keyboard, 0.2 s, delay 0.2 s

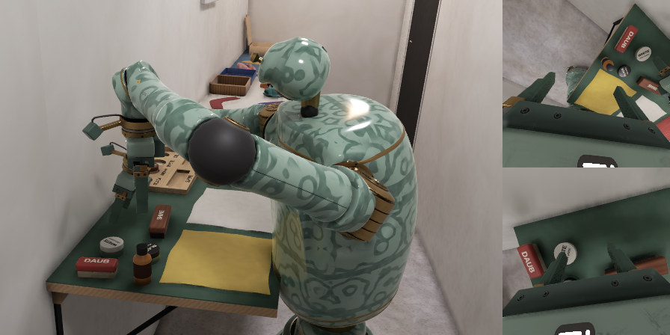R -298 584 1148, -34 94 3, 10 1 99, 75. L -189 413 891, 0 100 0, -23 0 97, 110. Base. Camera 674, 2 36 93, 100 -6 0

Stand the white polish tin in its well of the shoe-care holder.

R> a2 f9 s17
